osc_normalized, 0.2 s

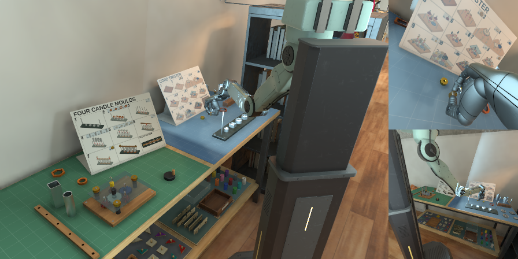R 787 150 40, 0 0 -100, 87 50 0, 3, tips 22 39 128, 25 69 131, 8 53 77, -14 50 69. Base. Camera -835 509 821, 87 -13 -47, -14 -99 3

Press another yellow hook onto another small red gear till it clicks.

[-0.201, 0.133, 0.026, 0.001, -0.008, -0.015, 1.00, 0.000, 0.000, 0.000, 0.000, 0.000, 0.000, 0.000, 0.000, 0.000, 0.000, 0.014, -0.006, 0.000, 0.000, 0.000]
